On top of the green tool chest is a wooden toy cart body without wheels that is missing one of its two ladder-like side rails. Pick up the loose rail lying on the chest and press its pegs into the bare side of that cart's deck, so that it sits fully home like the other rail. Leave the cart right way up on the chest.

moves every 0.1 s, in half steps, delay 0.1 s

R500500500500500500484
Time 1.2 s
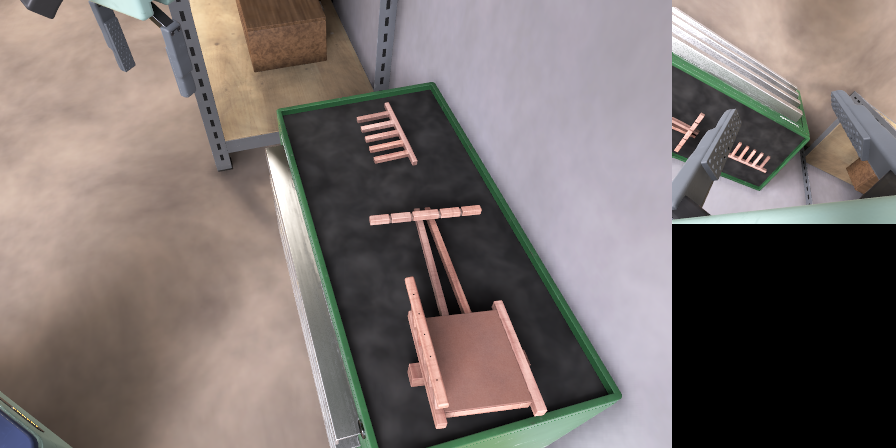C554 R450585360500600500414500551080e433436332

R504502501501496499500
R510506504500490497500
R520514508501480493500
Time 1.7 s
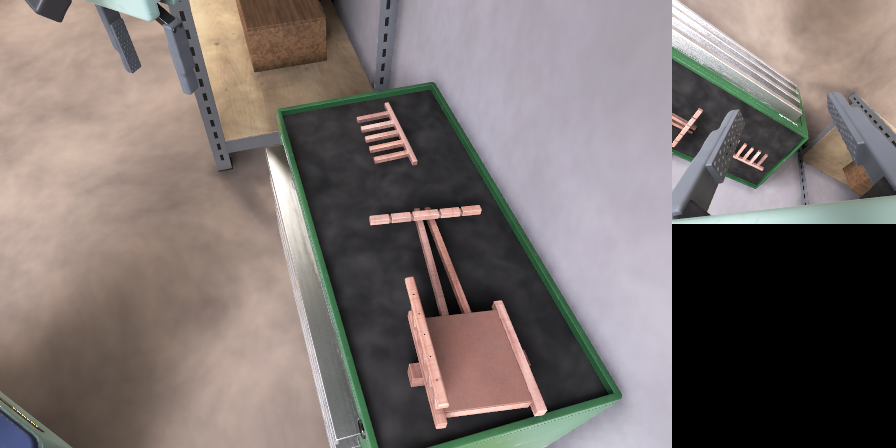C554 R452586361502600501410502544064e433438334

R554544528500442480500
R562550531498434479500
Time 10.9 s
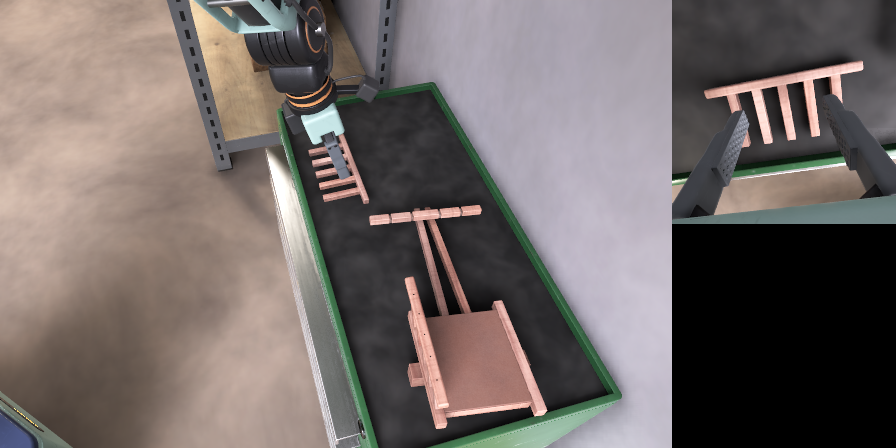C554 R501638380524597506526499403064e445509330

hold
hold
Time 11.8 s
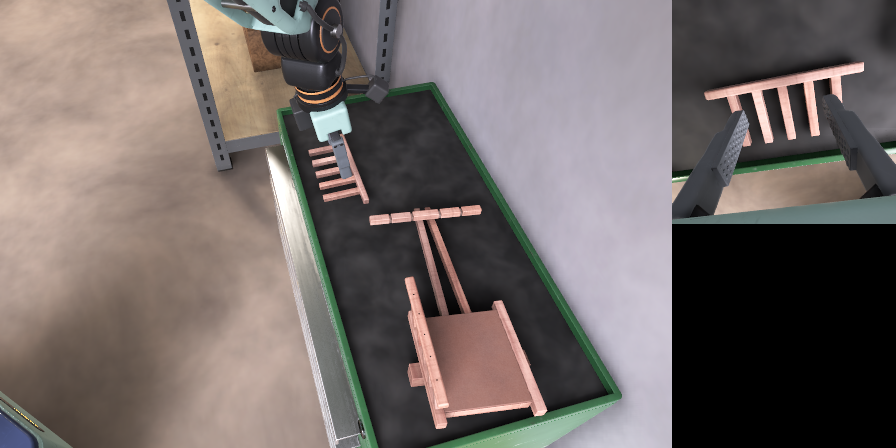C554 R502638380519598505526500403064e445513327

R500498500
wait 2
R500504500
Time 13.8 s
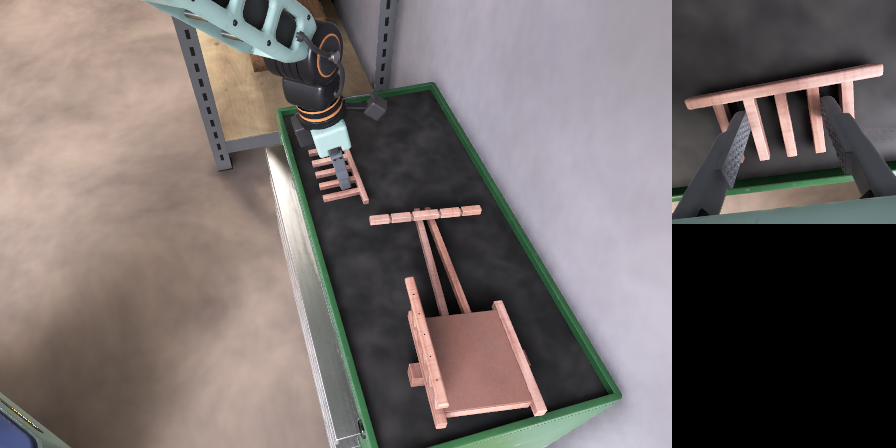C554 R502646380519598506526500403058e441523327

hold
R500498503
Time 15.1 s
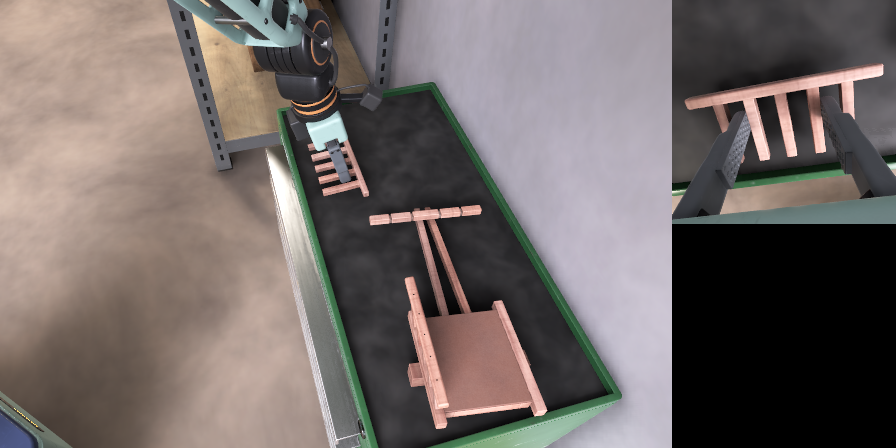C554 R502642381526596507526500403058e443514330

R489486492507500473500
R494484492505500477500
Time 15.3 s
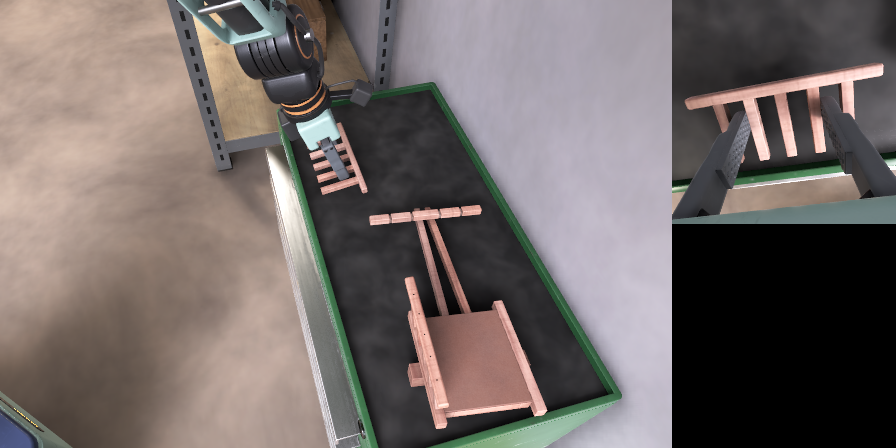C554 R501640380534594509526500403058e441506337

R493492487504502482500
R500486492504502482500e357544612
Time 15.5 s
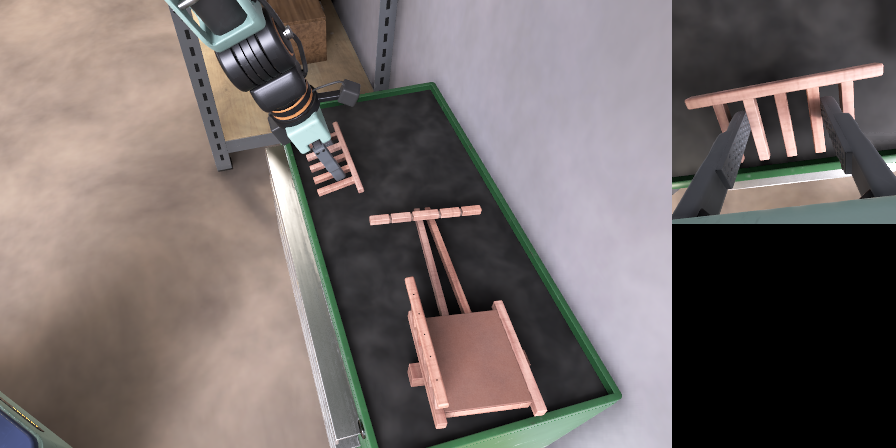C554 R500639379541591511526500404058e433504348

R500486494504502476500e330580602
R500476503508500469500e310610582
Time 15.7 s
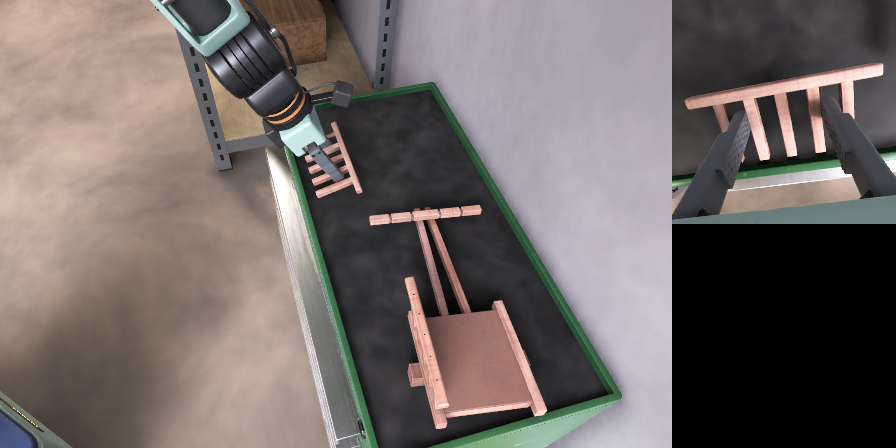C554 R500639378545588512526500403058e423506357

R499476504510500462500e315626548
R499476504511500457500e329636514
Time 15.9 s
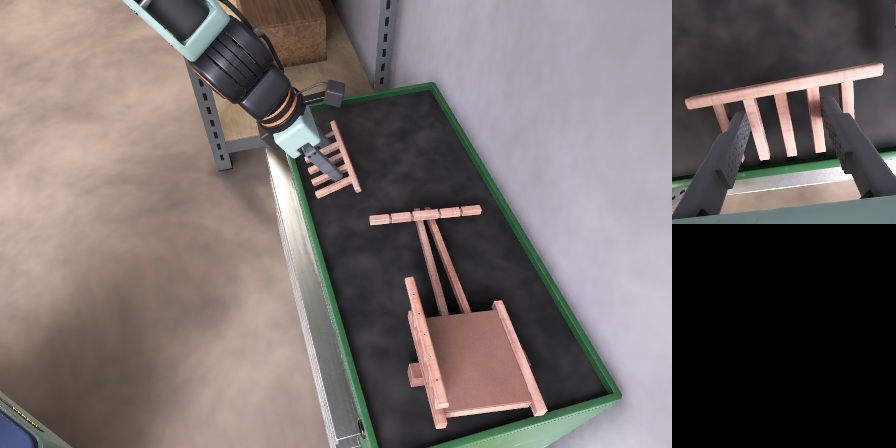C554 R499637378554583514525500403058e399519367

R497482503511498457500e360624488
R496488499511498463500e401592481
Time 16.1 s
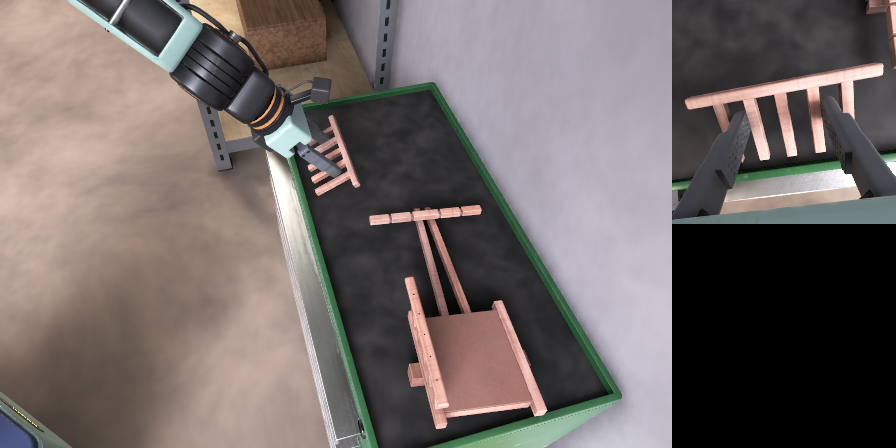C554 R499634379564575517525500403058e386530367

R493494496510500467500e442554485
R493498493507500473500e469526492
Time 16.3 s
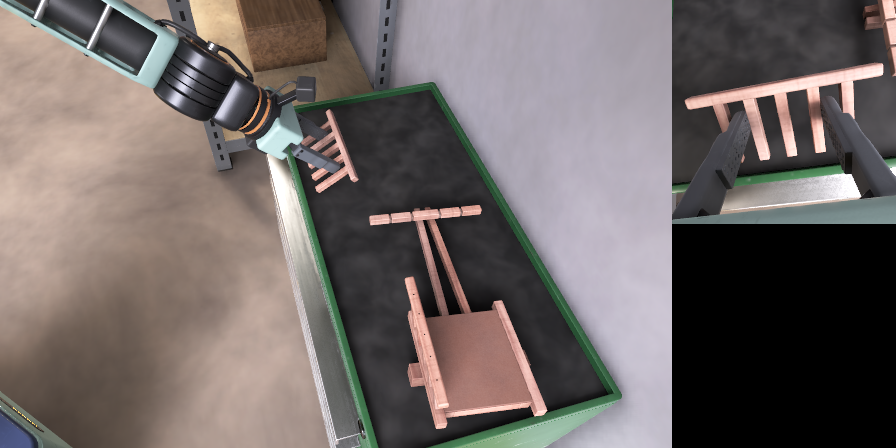C554 R499633379571567520527501404058e380536366

R491502492505500474500e487512496
R491504492507500476500e500506497
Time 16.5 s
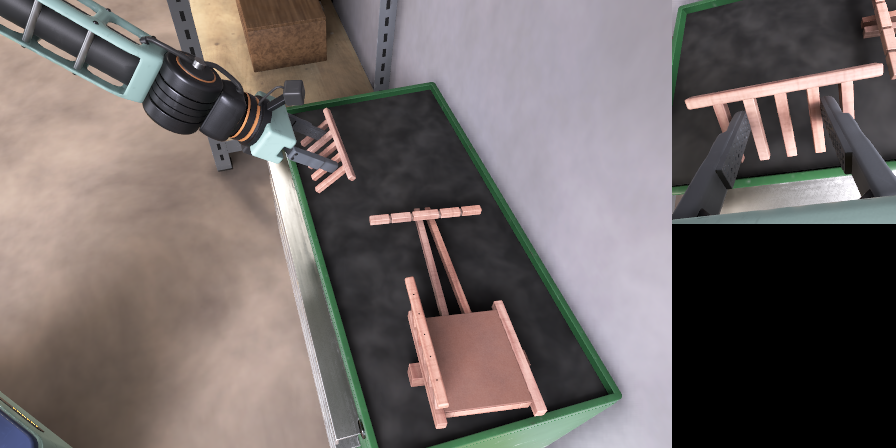C554 R498633379577561521527500404058e378537366

R491504492508502474500e506504497
R493504493507502473500e511506494
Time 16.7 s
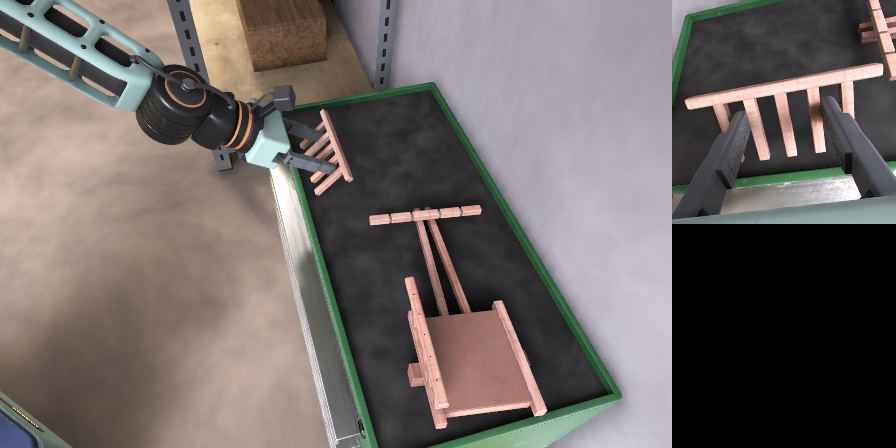C554 R497633378581554523527501404058e379537365

R493508493507502470500e520510489
R494510492505502474500e527510487
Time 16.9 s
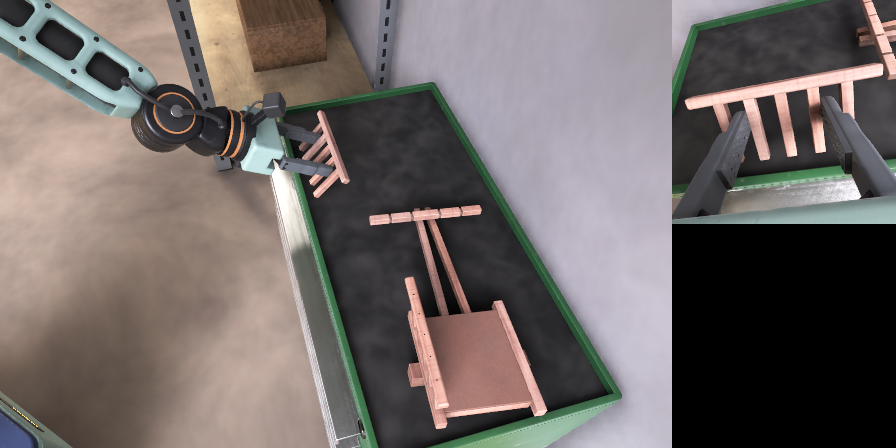C554 R497634378585547524526501404058e380538365

R496510493504502482500e525506488
Re517502494
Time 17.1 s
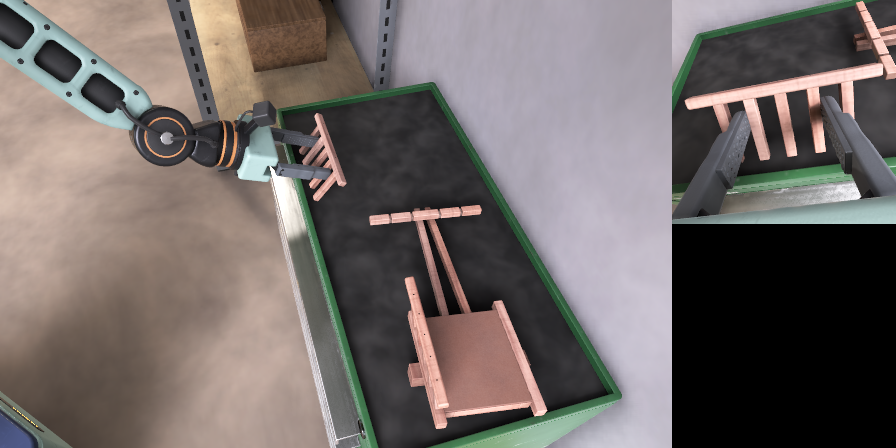C554 R496635377589540524526500403058e382538364

hold
hold
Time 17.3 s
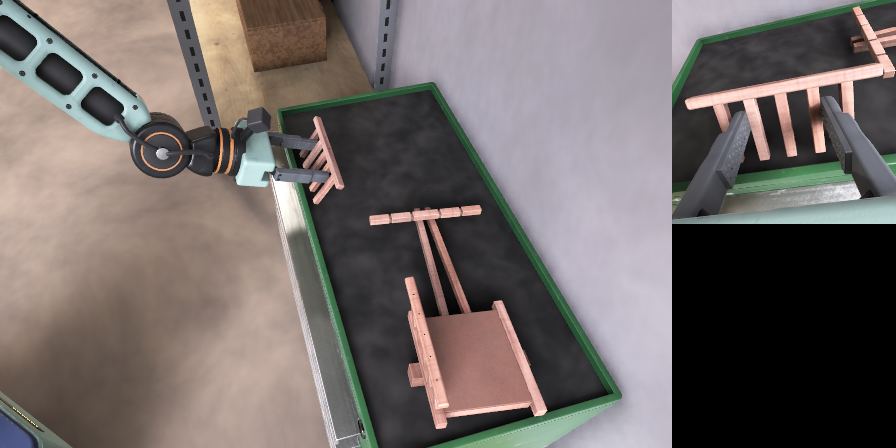C554 R496635377590538523525500403058e383539363

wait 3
R501500499
hold
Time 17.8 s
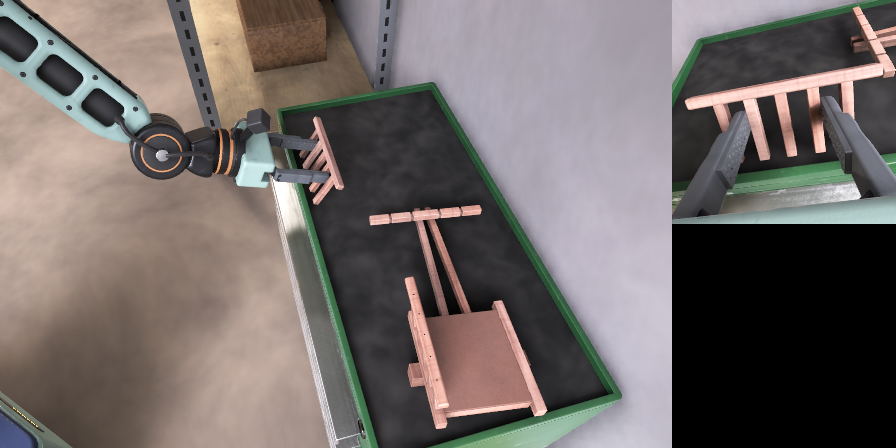C554 R496635377590537524525500403058e383538363

hold
R500500500
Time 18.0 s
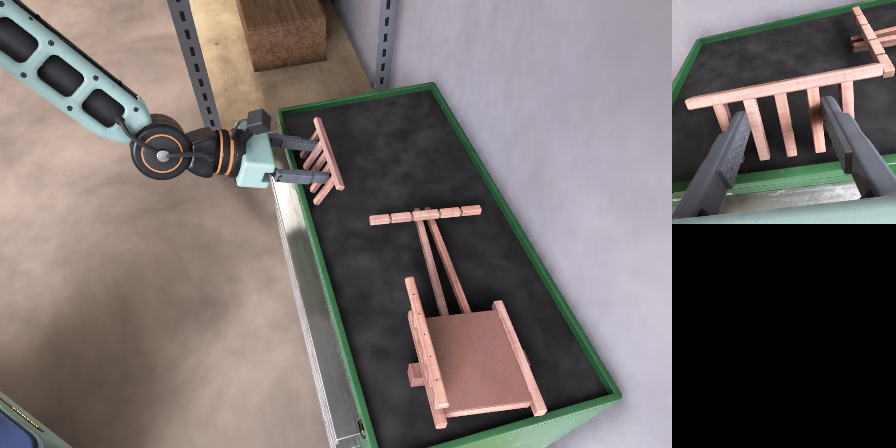C554 R496635377590538524525500403058e383539363

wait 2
R499500499500498500507e507496501
R496500499e511492503
